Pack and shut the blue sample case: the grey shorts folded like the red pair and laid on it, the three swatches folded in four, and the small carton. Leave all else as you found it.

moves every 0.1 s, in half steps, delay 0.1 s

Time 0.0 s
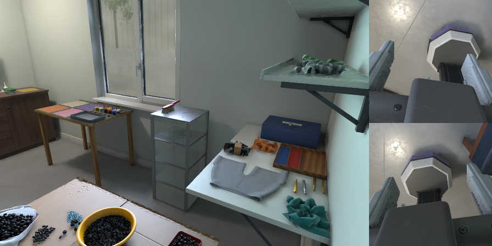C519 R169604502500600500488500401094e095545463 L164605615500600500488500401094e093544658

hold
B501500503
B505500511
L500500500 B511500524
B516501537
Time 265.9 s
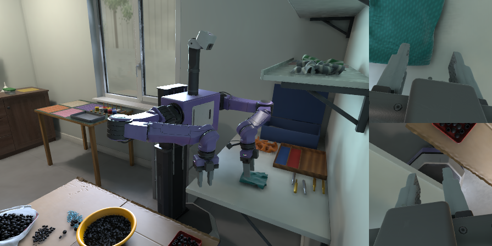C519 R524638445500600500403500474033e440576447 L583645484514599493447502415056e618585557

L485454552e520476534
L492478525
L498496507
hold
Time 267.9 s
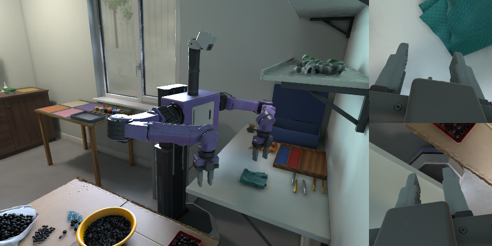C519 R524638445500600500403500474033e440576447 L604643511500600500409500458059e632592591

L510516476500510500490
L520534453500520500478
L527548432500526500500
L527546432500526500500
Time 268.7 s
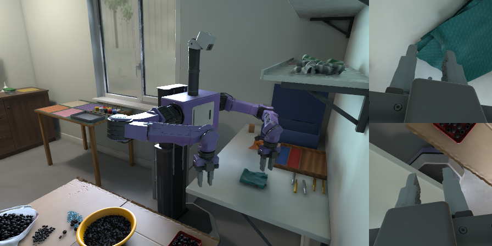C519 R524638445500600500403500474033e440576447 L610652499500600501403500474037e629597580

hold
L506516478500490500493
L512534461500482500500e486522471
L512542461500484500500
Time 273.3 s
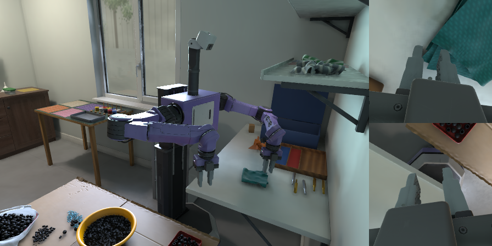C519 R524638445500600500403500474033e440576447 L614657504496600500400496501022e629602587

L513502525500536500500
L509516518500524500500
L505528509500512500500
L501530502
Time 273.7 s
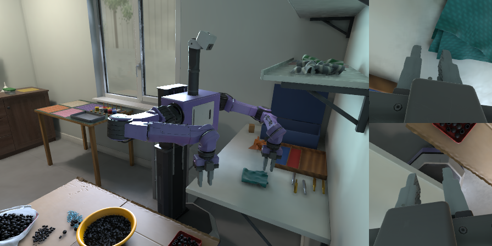C519 R524638445500600500403500474033e440576447 L616658509495600501403495522026e630604591

L500522500
L500514500
L498510501500500500494e497514503
L496506501501500502500e498510499
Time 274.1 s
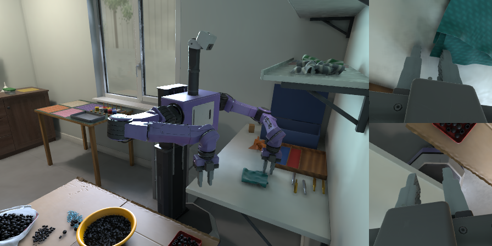C519 R524638445500600500403500474033e440576447 L616662509495600501403495523026e629605592

L494504502501500502494
L492504502501500504500
L492504502501500504496
L492504502502500506500
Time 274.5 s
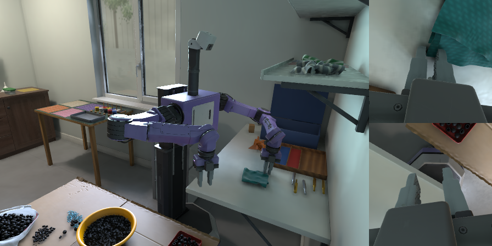C519 R524638445500600500403500474033e440576447 L615663509494600501403494523014e629607592

L492504502501500504495
L492504502503500503495
L491504505503500503500
hold
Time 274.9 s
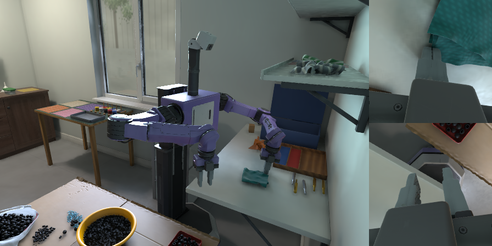C519 R524638445500600500403500474033e440576447 L614663509491600502403491523000e629607592

hold
hold
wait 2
L496480501501490498500
L490456503501478496500e506476500
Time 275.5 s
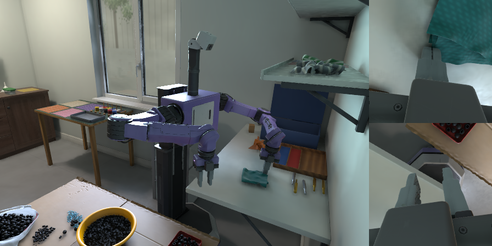C519 R524638445500600500403500474033e440576447 L613663510490599502403490523000e629606591

L488432501500470494500e509464502
L486432502501470496500
L492452500501480498500
L496478501
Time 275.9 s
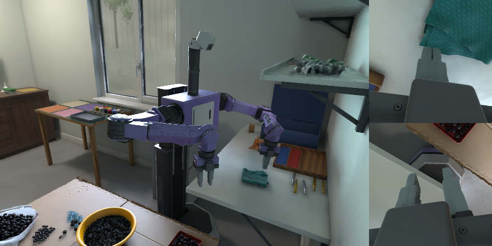C519 R524638445500600500403500474033e440576447 L611653510493600501401493508000e630601592

hold
hold
hold
hold
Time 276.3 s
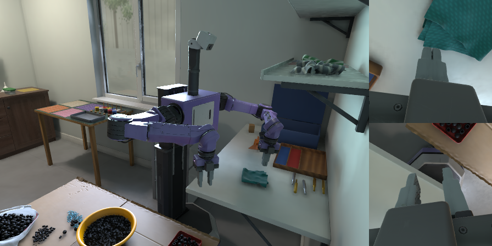C519 R524638445500600500403500474033e440576447 L611651510493600502400493504000e631599591

hold
hold
L500498500
hold
hold
L498500501
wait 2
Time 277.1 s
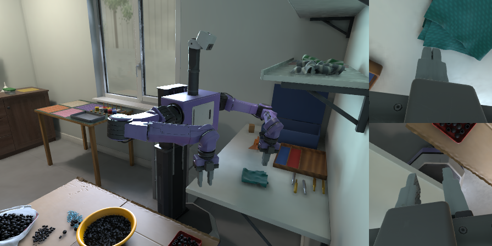C519 R524638445500600500403500474033e440576447 L611650510493600502400493504000e631599591

L501502487501508502510
L504506476499516504520
L504508468499522504500
L506508467499524504510
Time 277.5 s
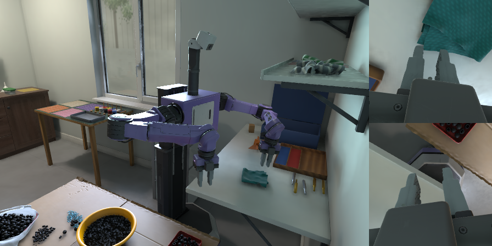C519 R524638445500600500403500474033e440576447 L611651508491600502401491510020e630599589

L503506466499524504500
L504506470500524506500e489516468
L502504479499516504500
L501504489
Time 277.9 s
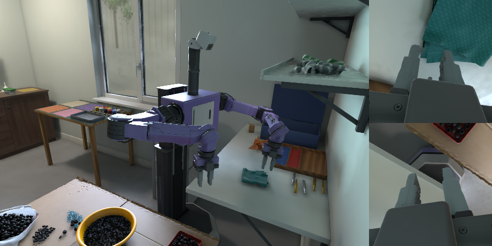C519 R524638445500600500403500474033e440576447 L612652502488599504404488524030e629601584

hold
hold
hold
L504518493500490500495
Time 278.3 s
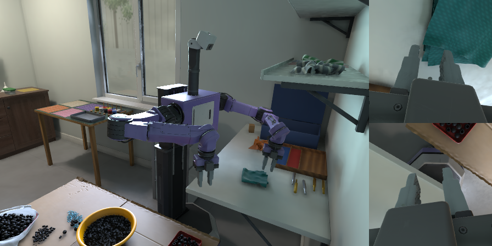C519 R524638445500600500403500474033e440576447 L612652501488599503404488526030e628602582

L508534483500482500500
L508542483500484500500
L506536490
L501524498
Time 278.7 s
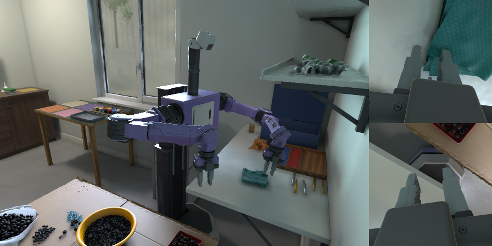C519 R524638445500600500403500474033e440576447 L613658499488599503402487518025e628604581

L501516502
L500512500
L500510500500498500494
L496508501501498504500e498510499
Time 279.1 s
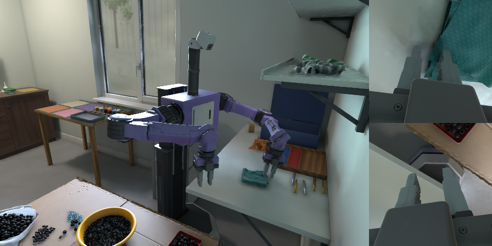C519 R524638445500600500403500474033e440576447 L613661499488599502402488518025e627605581

L494504502502500508489e496514501
L492502502501500512500e498510499
L492500502501500512495e498506501
L492500502502500514500
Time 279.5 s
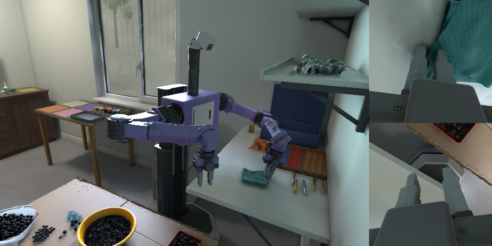C519 R524638445500600500403500474033e440576447 L612662499483598503403483517008e627607581

L492498502504500513495
L492498500504500513500
L494498500503500512500
L496500501
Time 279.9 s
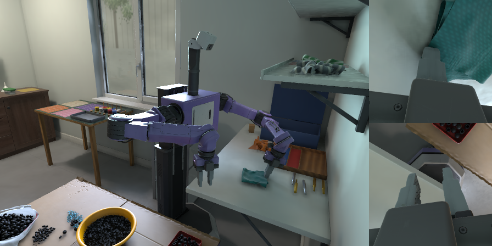C519 R524638445500600500403500474033e440576447 L611662499475597505405475517000e626608580

hold
hold
hold
hold
L498472501497502488515
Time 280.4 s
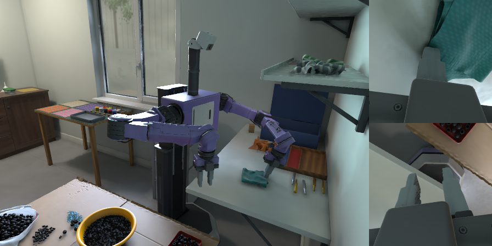C519 R524638445500600500403500474033e440576447 L610662499473596505405472517000e626608580

L490444503494504479527
L466430512490508472500e514464515
L437440526489512474513e512474520
L418450535488516478500e510480520
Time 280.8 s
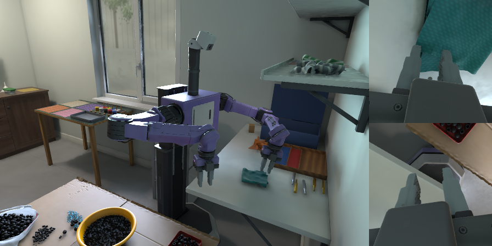C519 R524638445500600500403500474033e440576447 L607653500485599502403485521039e628603581

L415452536486518479512e508476514
L415454536486518479500e505474503
L418456535488516480500e506472498
L442470524492510488500
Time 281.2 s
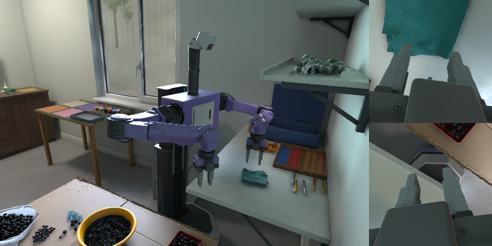C519 R524638445500600500403500474033e440576447 L592645506499600494405501531052e629599584

hold
L492496502500502500500
L500500500
hold
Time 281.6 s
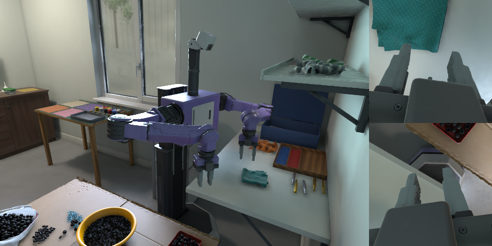C519 R524638445500600500403500474033e440576447 L587642509503600492406505534052e630596584

L499504498
L496526485498496499500
L491552469493494496497
L489572460490492494500e483550476
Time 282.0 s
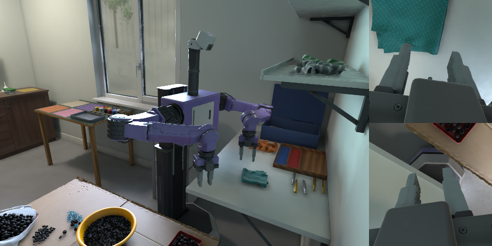C519 R524638445500600500403500474033e440576447 L586644507503600491406506534052e630597583

L488574458488494495500e480558479
L490570472
L494560485
L499542498498498499500
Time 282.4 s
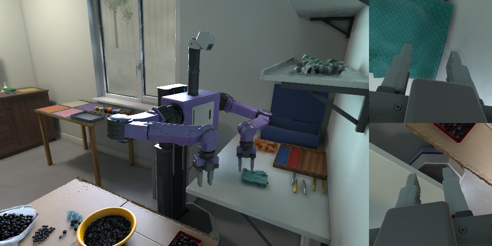C519 R524638445500600500403500474033e440576447 L585657501506599487405510530049e627606579

L500524500
L500514500
L500510500500500500490
L506508498499500496500
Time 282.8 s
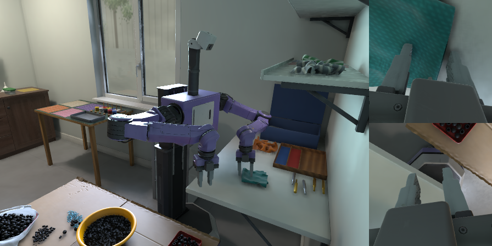C519 R524638445500600500403500474033e440576447 L584661501506599486405510529049e626608579

L512504497496500495488
L515502496495500491500e499506502
L517500495497500490490
L517500495497500490490
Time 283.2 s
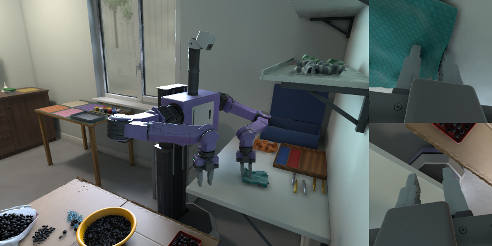C519 R524638445500600500403500474033e440576447 L586662500510598484405514529018e626609580

L517500495497500490491
L515500496497500490491
L515500496497500490493
L510500497
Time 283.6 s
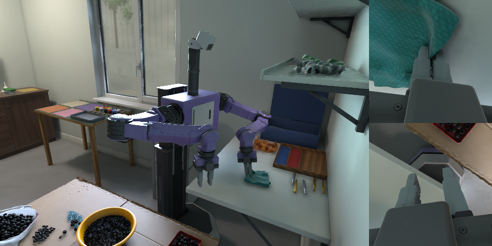C519 R524638445500600500403500474033e440576447 L589662499516597483406520529008e626609579

hold
L502502499
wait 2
L515468494501496502500
L528438490501492504500e511466501
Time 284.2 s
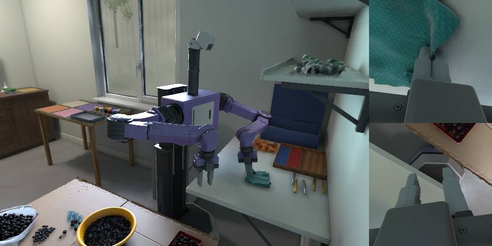C519 R524638445500600500403500474033e440576447 L590662499517597482407522529005e626608579

L535422490501484504500e513458501
L527432501501478504500e511460503
L522442506501472504500e508462500
L523444508501470504500
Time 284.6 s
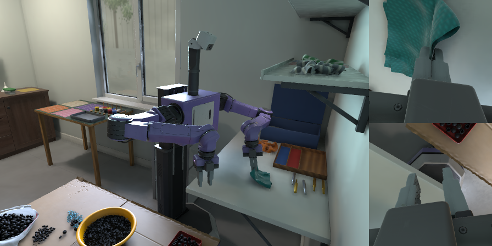C519 R524638445500600500403500474033e440576447 L595651498516597484404520522005e628602579

L522448506501472504500
L523448508501472504500
L523456516501470502500
L523464525499466502500e507472519
